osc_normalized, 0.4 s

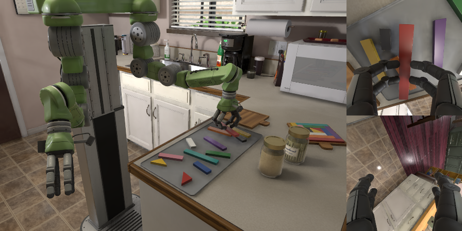R 467 -464 1089, 51 -35 -79, 72 -32 61, 126, tips 18 -74 147, 18 74 147, -18 74 147, -18 -74 147. L 526 269 1011, 0 0 -100, -41 -91 0, 18, tips 18 18 131, 18 -16 131, -18 -16 131, -18 18 131. Base. Camera 1008 -638 1517, -61 68 -41, 75 66 0

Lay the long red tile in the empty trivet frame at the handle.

[0.002, 0.004, 0.001, 0.000, 0.000, 0.000, -1.00, 0.000, 0.000, 0.000, 0.000, 0.000, 0.000, 0.000, 0.000, 0.000, 0.000, 0.000, 0.000, 0.065, 0.367, 0.028, 0.004, 0.004, -0.429, 0.94, 0.000, 0.000, 0.000, 0.000, 0.000, 0.000, 0.000, 0.000, 0.000, 0.000, 0.000, 0.000, 0.000, 0.000, 0.000]
